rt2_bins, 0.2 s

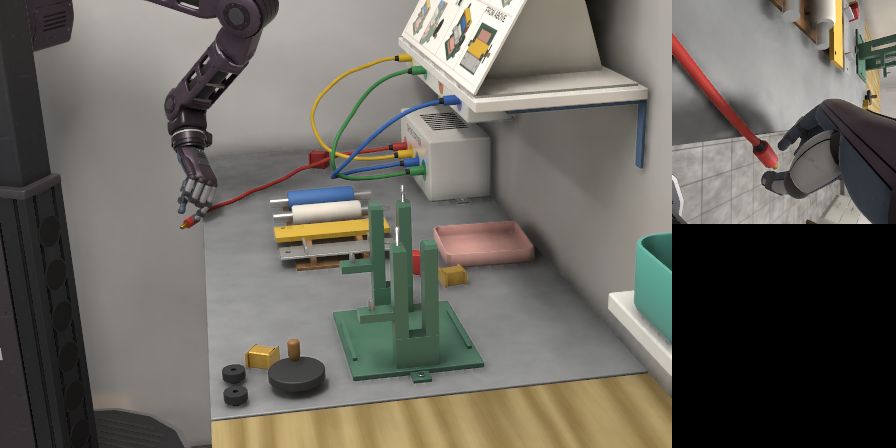R 43 -333 838, -36 30 -88, -35 -92 -16, 16, tips 13 19 105, 13 59 105, 5 37 62, -8 34 56, -18 33 50. Base. Camera -1517 -1297 1447, 86 37 -34, 38 -92 -5

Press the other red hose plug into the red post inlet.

0 130 128 122 127 129 127 204 128 128 128 128 128 128 128 128 128 128 128 128 128 128 128 128 128 128
